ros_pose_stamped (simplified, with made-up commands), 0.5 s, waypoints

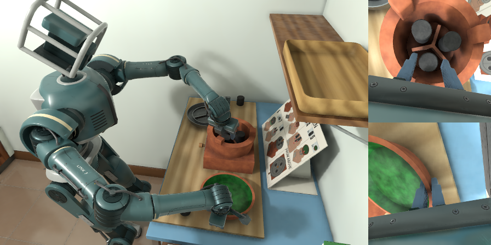R 596 -207 43, 5 33 -94, -17 -93 -33, 10. L 590 106 163, 18 39 -90, 91 -41 0, 49. Base. Camera 574 -750 876, -15 78 -61, 98 17 -2
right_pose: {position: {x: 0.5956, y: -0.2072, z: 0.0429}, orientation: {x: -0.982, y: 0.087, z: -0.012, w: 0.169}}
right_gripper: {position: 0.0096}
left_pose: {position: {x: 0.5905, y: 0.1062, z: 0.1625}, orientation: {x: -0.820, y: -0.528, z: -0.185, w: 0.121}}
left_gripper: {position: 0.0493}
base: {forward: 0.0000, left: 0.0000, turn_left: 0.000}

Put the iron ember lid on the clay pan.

right_pose: {position: {x: 0.6053, y: -0.1935, z: 0.1422}, orientation: {x: -0.980, y: 0.074, z: -0.013, w: 0.184}}
right_gripper: {position: 0.0004}
left_pose: {position: {x: 0.5580, y: 0.1979, z: 0.2045}, orientation: {x: -0.883, y: -0.434, z: -0.160, w: 0.081}}
left_gripper: {position: 0.0453}
base: {forward: 0.0001, left: 0.0001, turn_left: 0.000}
